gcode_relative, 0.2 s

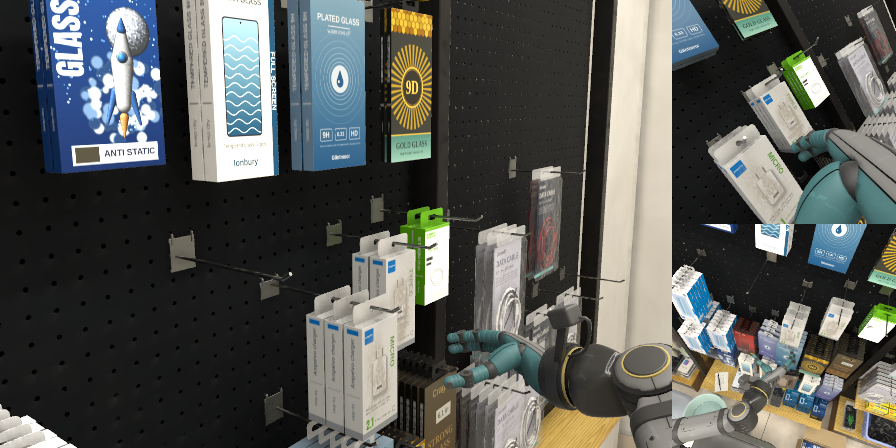R 424 -43 1233, 87 45 -22, 46 -89 -2, 81, tips 13 -22 97, 18 100 98, 3 101 99. Camera 100 545 1510, 63 -76 -18, -77 -64 -2

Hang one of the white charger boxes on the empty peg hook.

G91 G1 X10.6 Y-11.0 Z-8.1 A-1.7 B1.1 C-7.8 S80.6
